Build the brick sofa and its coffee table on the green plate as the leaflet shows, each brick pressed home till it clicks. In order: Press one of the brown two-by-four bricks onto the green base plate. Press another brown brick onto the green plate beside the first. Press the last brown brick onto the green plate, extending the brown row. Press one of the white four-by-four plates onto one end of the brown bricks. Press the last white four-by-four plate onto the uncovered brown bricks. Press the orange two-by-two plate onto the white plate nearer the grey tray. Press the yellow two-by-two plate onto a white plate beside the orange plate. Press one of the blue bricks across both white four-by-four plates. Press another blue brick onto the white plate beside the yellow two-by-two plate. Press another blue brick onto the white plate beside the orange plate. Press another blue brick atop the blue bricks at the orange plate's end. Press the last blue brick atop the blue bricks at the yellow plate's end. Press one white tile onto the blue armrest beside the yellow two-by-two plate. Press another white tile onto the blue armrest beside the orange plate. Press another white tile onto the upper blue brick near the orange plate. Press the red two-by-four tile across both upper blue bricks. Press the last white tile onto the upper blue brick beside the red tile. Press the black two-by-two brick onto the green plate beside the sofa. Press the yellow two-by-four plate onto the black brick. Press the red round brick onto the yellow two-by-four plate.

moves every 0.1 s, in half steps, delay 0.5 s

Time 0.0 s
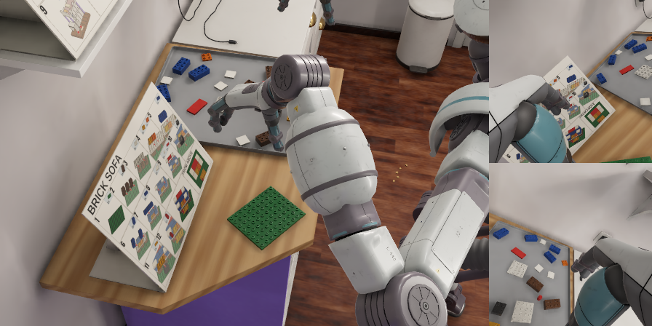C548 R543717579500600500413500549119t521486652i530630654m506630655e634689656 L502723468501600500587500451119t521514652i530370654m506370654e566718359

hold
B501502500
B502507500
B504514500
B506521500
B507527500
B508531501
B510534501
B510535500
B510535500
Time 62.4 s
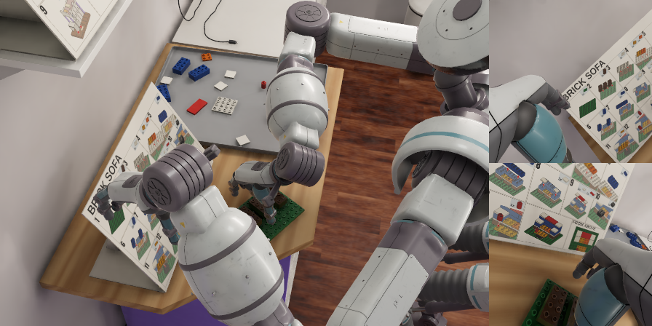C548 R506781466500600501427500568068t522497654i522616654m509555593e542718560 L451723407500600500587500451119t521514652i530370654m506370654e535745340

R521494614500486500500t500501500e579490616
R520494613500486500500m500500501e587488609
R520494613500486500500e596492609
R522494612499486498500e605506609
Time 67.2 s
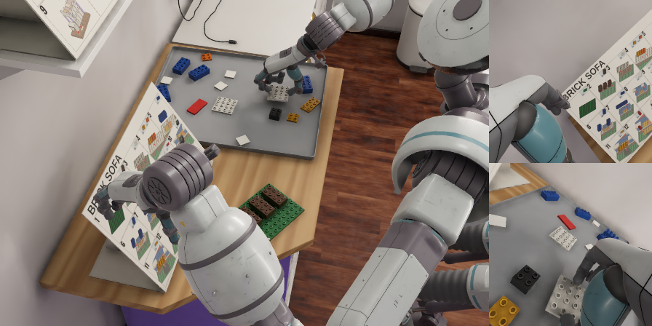C548 R527787578500600500401500516031t523521638i525592635m509554585e643718646 L451722407500600500587500451119t521514652i530370654m506370654e535745340

Rm500502499
hold
hold
R499498494500504500500
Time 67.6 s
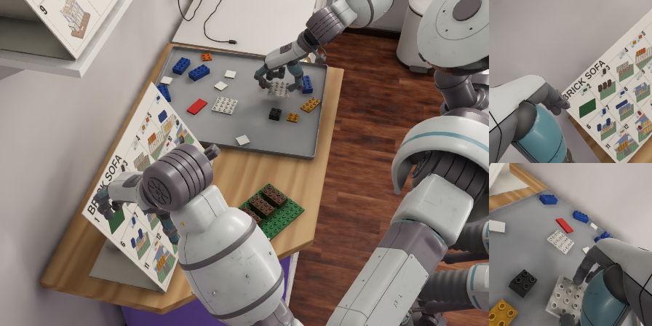C548 R527784578500600500401500516031t523521638i525592635m509554580e644716646 L451723407500600500587500451119t521514652i530370654m506370654e535745340

R498496485500508500500
R497494470500510500500
R496494456500512500500
R493496439500512500500e436492488
R493496426500512500500e421488482
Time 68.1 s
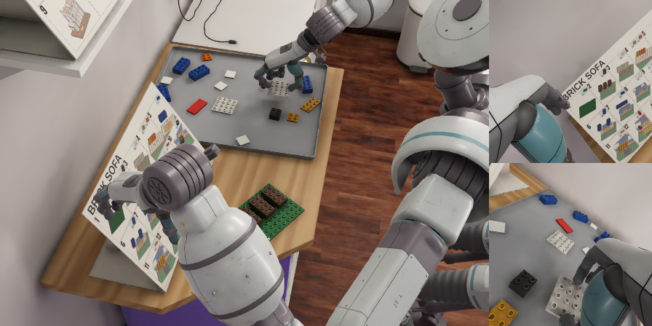C548 R527784578500600500401500516032t523521638i525592635m509556579e644716646 L451722407500600500587500451119t521514652i530370654m506370654e535745339

R490496414500512500500e406488475
R492496404500514500500
R490496397500514500500
R491494395500512500500e378494447
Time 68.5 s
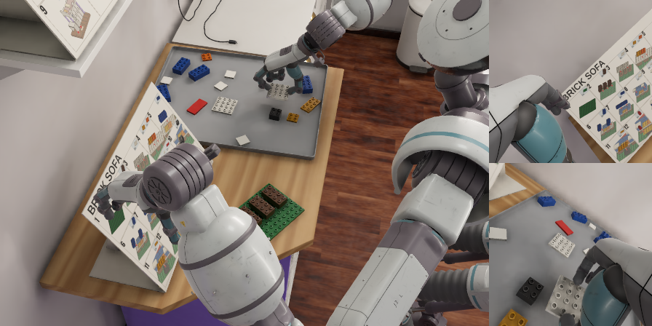C548 R527783573500600500403500523032t523521638i525592635m509556579e638716645 L451722407500600500587500451119t521514652i530370654m506370654e535745339

R492494392502512499500e373488438
R492494392502512499500e376492430
R490496393500512500500e381496420
R490496393500514500500e385494413
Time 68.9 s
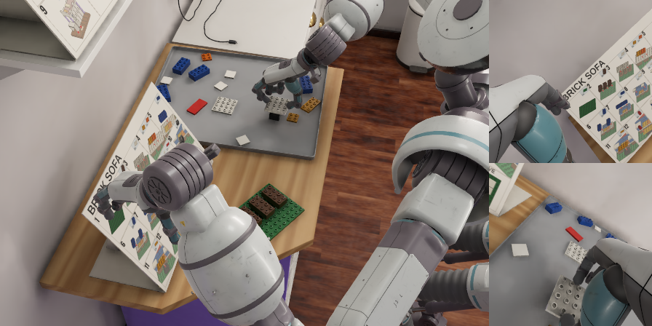C548 R525782556500600499405500532032t523521638i525592635m509556579e619714640 L451722407501600500587499451119t521514652i530370654m506370654e535745339

R490500393500514500500e389502409
R490502393500512500500e396506400
R490500393500512500500e404502395
R491498395500512500500e413498395
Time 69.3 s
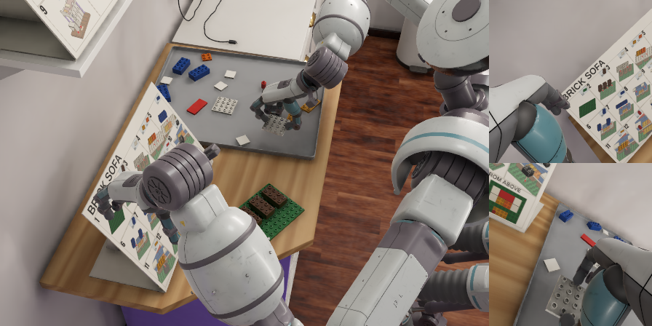C548 R523781533500600500409500541032t523521638i525592635m509556579e594713628 L451723407501600500587499451119t521514652i530370654m506370654e535745339

R492500401500512500500e426472397
R493502410500512500500e438470402
R493502422500514500500e448504412
R494506432500514500500
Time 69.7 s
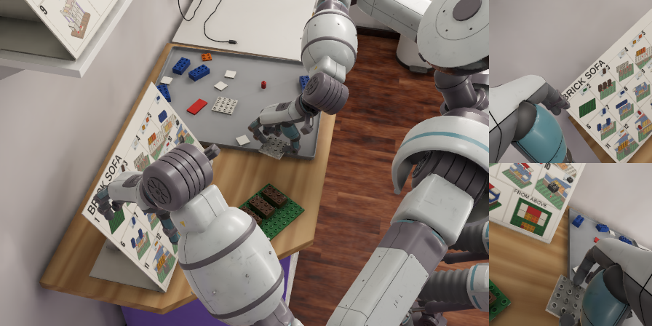C548 R521781511500600499413500550032t523521638i525592635m509556579e571713609 L451723407501600500587499451119t521514652i530370654m506370654e535745339

R495510446500512500500
R497514458500512500500
R498516471498512501500
R498518485499510503500
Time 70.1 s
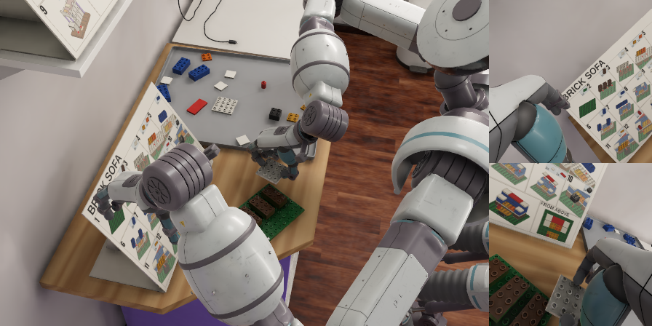C548 R519781491499600499418500558032t523521638i525592635m509556579e555709588 L451722407501600500587499451119t521514652i530370654m506370654e535745339

R499514494501508502500
R499510498500506500500
R500506500
hold
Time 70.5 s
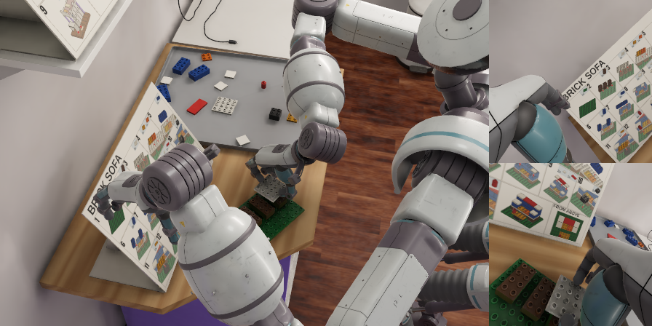C548 R518783479500600499424500565032t523521638i525592635m509556579e547714574 L451723407501600500587499451119t521514652i530370654m506370654e535745340

hold
hold
R500504500500502500500
R500506500
